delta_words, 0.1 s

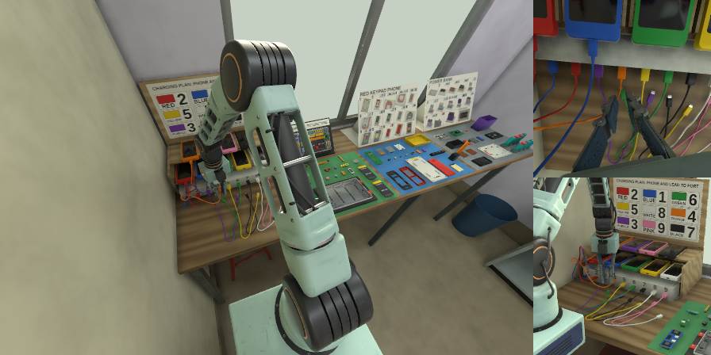R -196 640 507, -5 100 6, 78 0 63, 18. Base. Camera 708, 0 74 68, 100 0 0

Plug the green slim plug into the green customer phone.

R right 3 near 3 tipaway 0
